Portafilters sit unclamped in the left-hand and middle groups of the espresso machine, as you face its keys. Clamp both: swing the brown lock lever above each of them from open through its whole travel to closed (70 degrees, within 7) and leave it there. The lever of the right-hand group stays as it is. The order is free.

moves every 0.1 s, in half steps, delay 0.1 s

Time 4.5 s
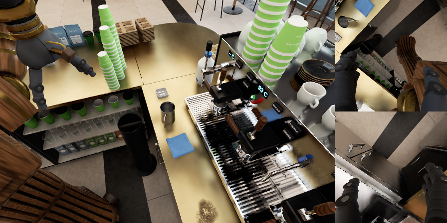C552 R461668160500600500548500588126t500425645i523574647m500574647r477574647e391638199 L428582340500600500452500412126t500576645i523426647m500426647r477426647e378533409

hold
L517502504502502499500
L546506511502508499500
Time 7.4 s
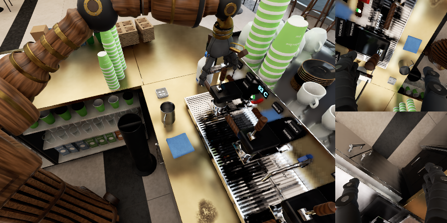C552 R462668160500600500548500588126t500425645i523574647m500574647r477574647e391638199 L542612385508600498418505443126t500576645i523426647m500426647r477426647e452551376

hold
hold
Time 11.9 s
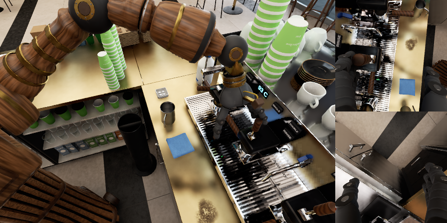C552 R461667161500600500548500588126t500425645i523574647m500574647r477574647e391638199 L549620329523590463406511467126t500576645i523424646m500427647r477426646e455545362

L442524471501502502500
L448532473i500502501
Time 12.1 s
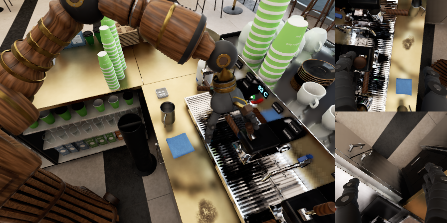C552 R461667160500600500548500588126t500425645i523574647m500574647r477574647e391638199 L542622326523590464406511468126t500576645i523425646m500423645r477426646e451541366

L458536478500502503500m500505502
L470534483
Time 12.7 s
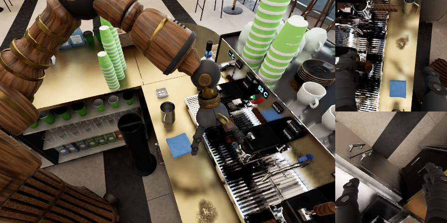C552 R461668160500600500548500588126t500425645i523574647m500574647r477574647e391638199 L533631321522591464406510469126t500576645i523425647m500424646r477426646e448540369

Lm500505502
Lm500507503
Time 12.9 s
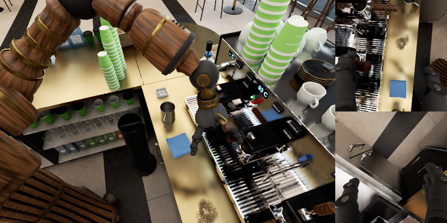C552 R461667160500600500548500588126t500425645i523574647m500574647r477574647e391638199 L533631321522590464406511469126t500576645i523425647m500422645r477426646e448540369

L501498502
L498470501m500508503
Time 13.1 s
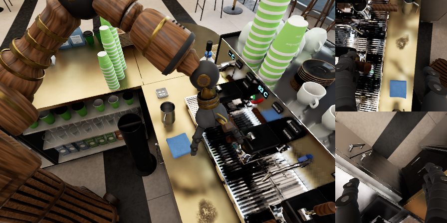C552 R461668160500600500548500588126t500425645i523574647m500574647r477574647e391638199 L533631321522590464405511469126t500576645i523425647m500423645r477426646e448540369

L493436501m500508503
L479412497m500502501
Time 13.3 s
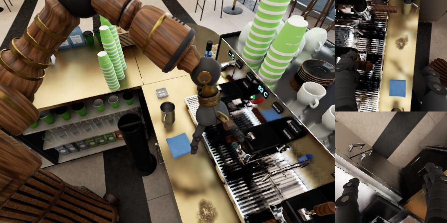C552 R462668160500600500548500588126t500425645i523574647m500574647r477574647e391638199 L533626321521591463405510469126t500576645i523425647m500428647r477426646e447539369

L460408492m500498499
L453420490m500497499
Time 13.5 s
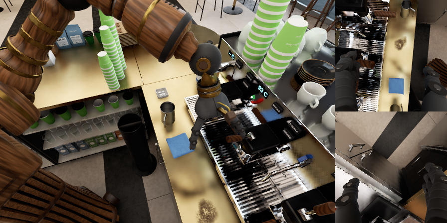C552 R462668160500600500548500588126t500425645i523574647m500574647r477574647e391638199 L530617320521591463405510469126t500576645i523425647m500429648r477426646e444535371

L458440491m500497499
L478468495
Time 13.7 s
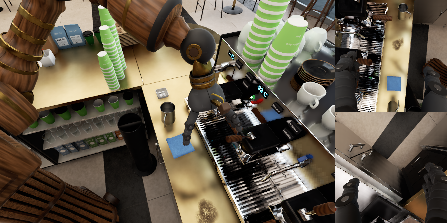C552 R461667160500600500548500588126t500425645i523574647m500574647r477574647e391638199 L524608319522591464406510469126t500576645i523425647m500427647r477426646e438531373

hold
hold
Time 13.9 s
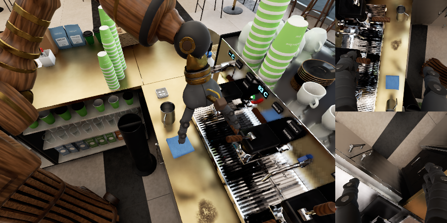C552 R461667160500600500548500588126t500425645i523574647m500574647r477574647e391638199 L522606319521591464406510469126t500576645i523425647m500426647r477426646e436529374

hold
hold
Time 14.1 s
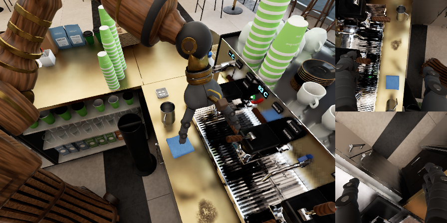C552 R462668160500600500548500588126t500425645i523574647m500574647r477574647e391638199 L523606319521591464405509469126t500576645i523425647m500426647r477426646e436529374

hold
hold
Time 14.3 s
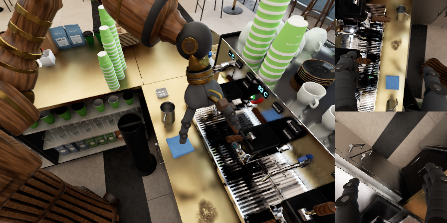C552 R462668160500600500548500588126t500425645i523574647m500574647r477574647e391638199 L523606319521591463405509469126t500576645i523425647m500426647r477426646e436529374

hold
hold
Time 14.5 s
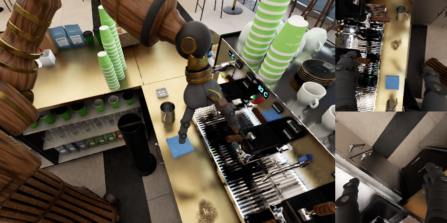C552 R461667160500600500548500588126t500425645i523574647m500574647r477574647e391638199 L523606319521591463405509469126t500576645i523425647m500426647r477426646e436529374

hold
hold
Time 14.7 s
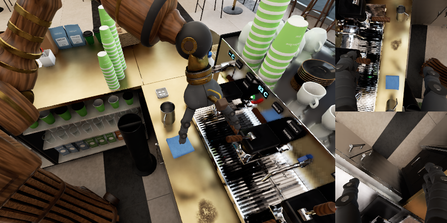C552 R461668160500600500548500588126t500425645i523574647m500574647r477574647e391638199 L523606319521591463405509469126t500576645i523425647m500426647r477426646e436529374

hold
hold
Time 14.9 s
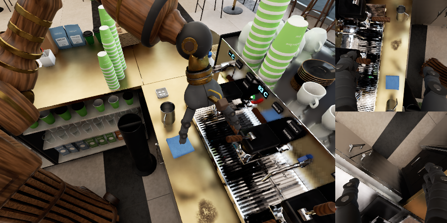C552 R462668160500600500548500588126t500425645i523574647m500574647r477574647e391638199 L523606319521591463405509469126t500576645i523425647m500426647r477426646e436529374

hold
hold
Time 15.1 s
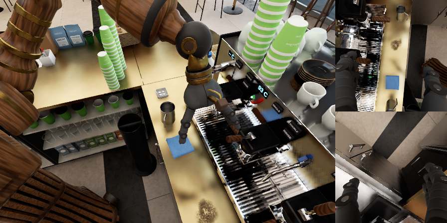C552 R461668160500600500548500588126t500425645i523574647m500574647r477574647e391638199 L523606319521591463405509469126t500576645i523425647m500426647r477426646e436529374

hold
hold
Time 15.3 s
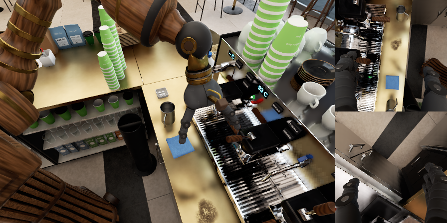C552 R461668160500600500548500588126t500425645i523574647m500574647r477574647e391638199 L523606319521591463405509469126t500576645i523425647m500426647r477426646e436529374

done
